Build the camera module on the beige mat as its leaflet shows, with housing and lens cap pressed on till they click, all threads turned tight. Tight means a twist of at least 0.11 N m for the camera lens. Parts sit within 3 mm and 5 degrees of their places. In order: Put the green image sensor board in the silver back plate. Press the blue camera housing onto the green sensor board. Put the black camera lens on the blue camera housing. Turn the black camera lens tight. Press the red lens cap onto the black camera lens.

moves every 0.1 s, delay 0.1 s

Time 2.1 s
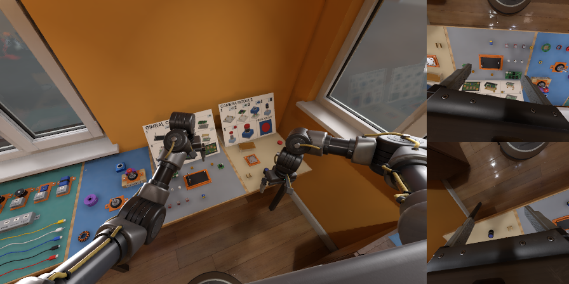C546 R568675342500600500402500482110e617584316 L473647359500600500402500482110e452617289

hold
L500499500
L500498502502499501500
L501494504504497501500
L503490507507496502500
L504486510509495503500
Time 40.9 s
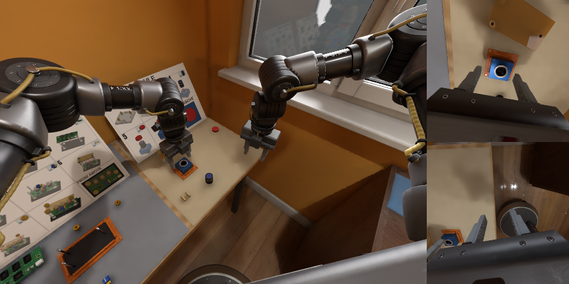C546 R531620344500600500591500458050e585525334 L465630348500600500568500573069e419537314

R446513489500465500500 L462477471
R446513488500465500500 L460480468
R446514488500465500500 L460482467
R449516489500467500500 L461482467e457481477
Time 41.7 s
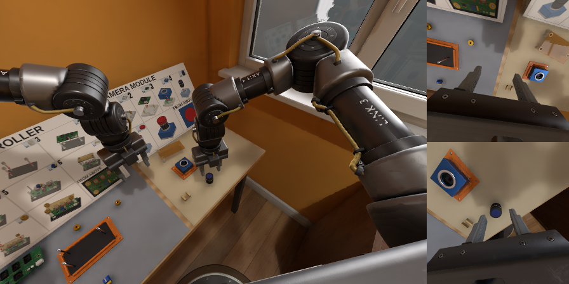C546 R495634336500600499593500538050e548534338 L433614322500600500568500573069e383521295

R500509500 L463484470
L468486474
L477490480
R501500500 L485493488
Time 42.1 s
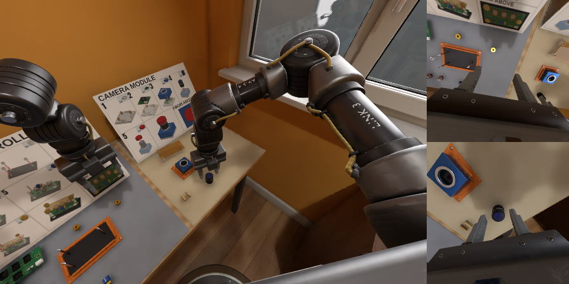C546 R495636337500600500593500538050e548536338 L420608311500600500568500573069e370518283

L493497494
hold
hold
hold
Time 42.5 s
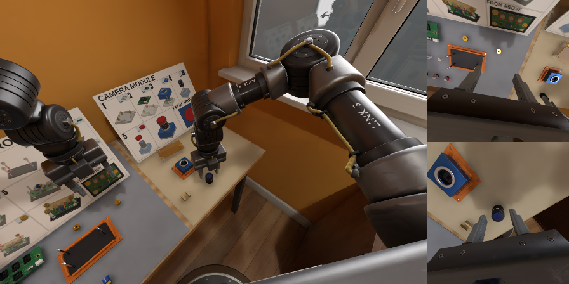C546 R495636336500600499593500538050e548536338 L418607310500600500568500573069e369517280

hold
R500504498
R500508496501500499500
R500512497
R500513499
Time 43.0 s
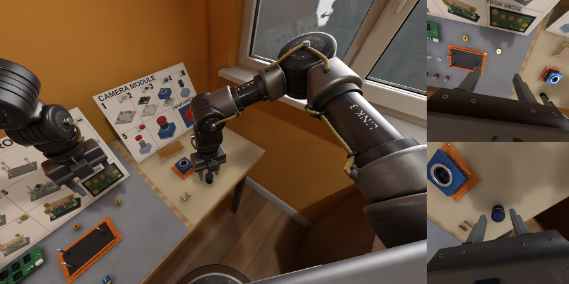C546 R495639336501600500593499538050e547538338 L418607310500600500568500573069e369517281

R500513499
R500510500
R500506500
hold
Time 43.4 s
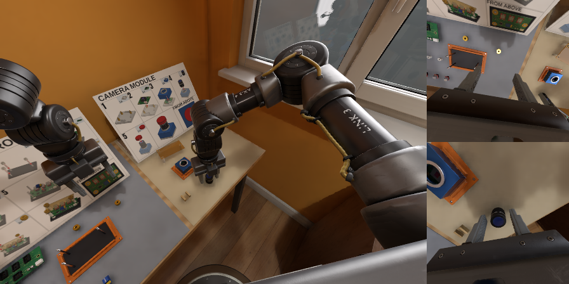C546 R495643335501600500593499538050e546541339 L418607310500600500568500573069e369517281

hold
R500499500500499500475
hold
R501500500500500500500
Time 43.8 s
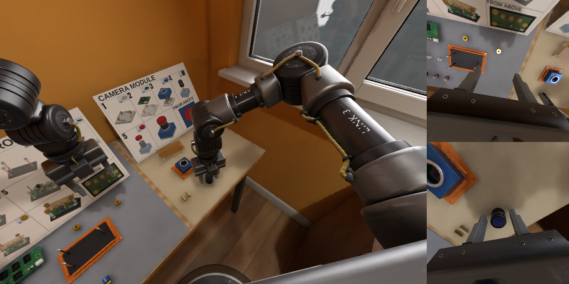C546 R495643335501600500592499538035e546541339 L418607310500600500568500573069e369517281

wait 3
R500500499500500500495
hold
hold
R500500500 L500499500
hold
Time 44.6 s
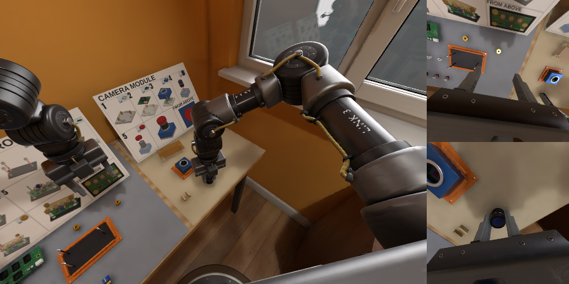C546 R495643335501600500592499538029e547541339 L418607310500600500568500573069e369517281

hold
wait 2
R500493500
R500485500500499500500
R498473501500495500500
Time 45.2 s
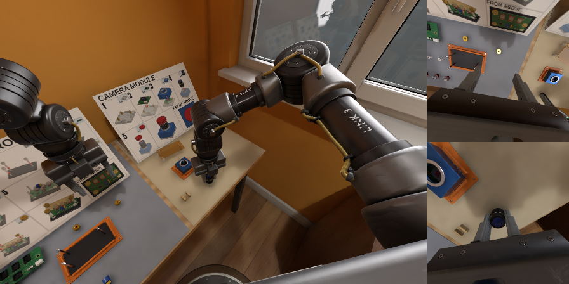C546 R495640335500600500592499539029e547539338 L418607310500600500568500573069e369517280

R495466503500488500500
R490469506499474500500
R484477509499462500500
R482487510500457500500e481483492
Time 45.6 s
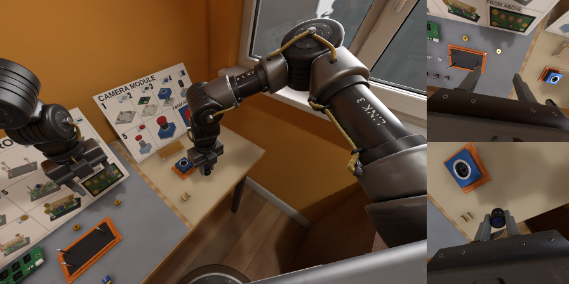C546 R491629338500600500574500567029e545529336 L418607310500600500568500573069e369517281

R482494511500455501500e480486492
R482498511500454501500
R482499511500454500500
R482500510500454500500
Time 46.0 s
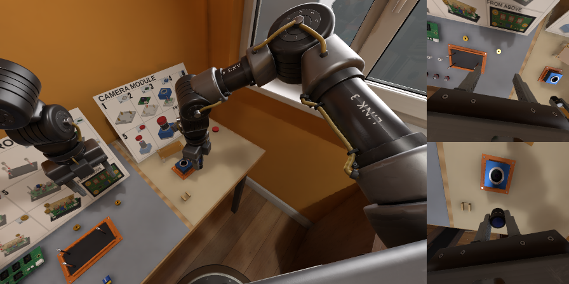C546 R484627342500600500518500598029e536525333 L418607310500600500568500573069e369517281

R482500511500454500500
R482499511501455501500
R482499511501455501500e483502494
R482500511500454500500e487512498
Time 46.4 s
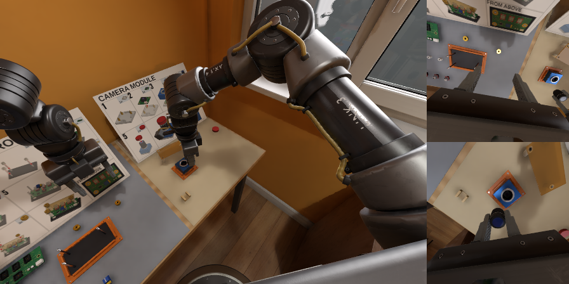C546 R476627347500600500454500589029e528524330 L418607310500600500568500573069e369517281

R483501510500455500500e486516499
R485502509500459500500
R487503507500467500500
R492505505501480500500
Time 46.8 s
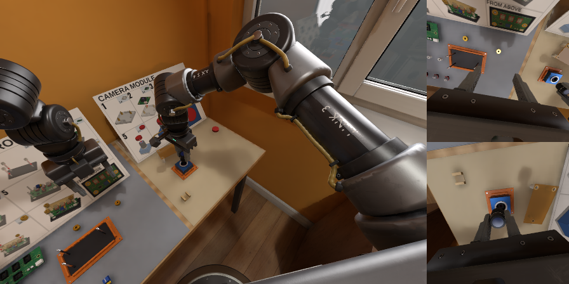C546 R470628350500600499413500550029e521528328 L418607310500600500568500573069e369517280

R497508501
hold
R501502500
R501500500500500500500
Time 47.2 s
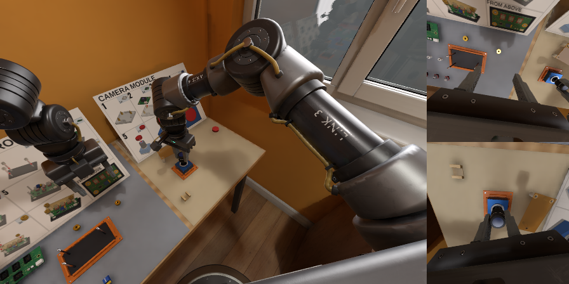C546 R469630351500600500410500544029e520530327 L418607310500600500568500573069e369517280

hold
R500500500
R500501500
R500503500
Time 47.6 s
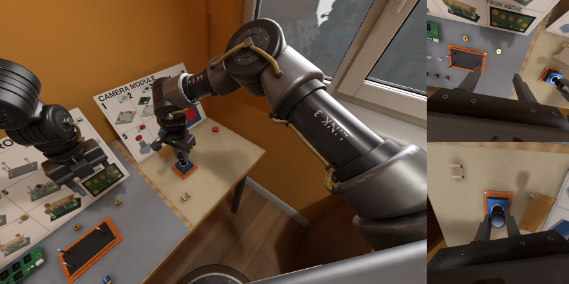C546 R469631351500600500410500544029e520530328 L418607310500600500568500573069e369517281

R500505499
R501505499e502508503
R501505499e503510504
R500505500
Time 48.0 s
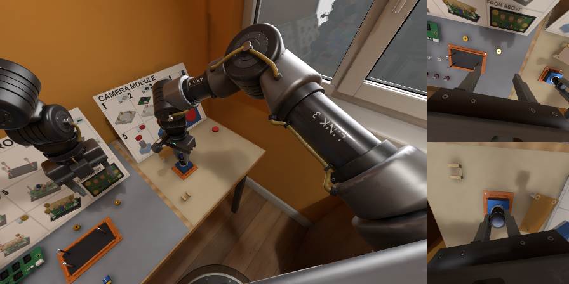C546 R469633351500600500410500544029e520533329 L418607310500600500568500573069e369517281

R500505500
R500505500
R500504499
R500503500
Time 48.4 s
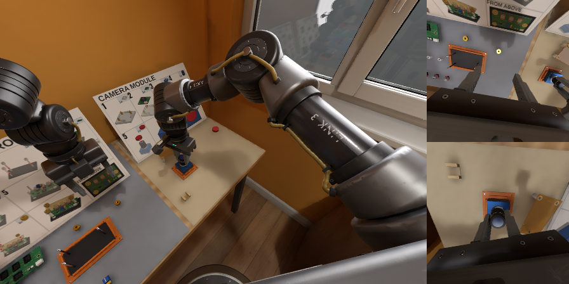C546 R469635351500600500410500544029e520534329 L418607310500600500568500573069e369517281

R500500500
hold
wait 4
R500501500500523500500
R500501500500546500500
